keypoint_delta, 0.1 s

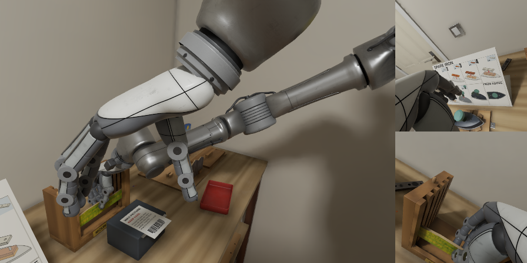R -238 451 560, -1 99 -15, -90 6 44, 0, tips 18 44 133, 25 60 133, 6 60 131, -11 66 131. L -55 164 233, 0 100 0, 98 0 18, 104, tips 9 10 133, 25 -112 135, 6 -113 135, -11 -113 131. Base. Camera 534, 3 35 94, 100 -9 0

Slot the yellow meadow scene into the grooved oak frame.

R501526500498500500498499500t502510497i499496498m500496498r500500500 L500500500500500500500500500 B500500500
